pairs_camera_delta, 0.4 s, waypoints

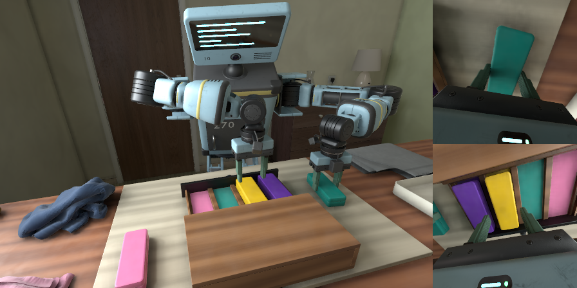R 108 97 668, 4 91 40, -97 13 -19, 65. L 366 141 734, 4 92 40, 100 -6 4, 58. Base. Camera 1277, -5 -92 -39

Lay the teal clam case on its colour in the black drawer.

R: position x=-81 y=+25 z=-48 rotation rx=-0.5 ry=-0.5 rz=-0.1 grip=+11 | L: position x=-21 y=-73 z=-34 rotation rx=-0.2 ry=-0.5 rz=-0.1 grip=-4 | base forward=+0 left=+0 turn_left=+0.0
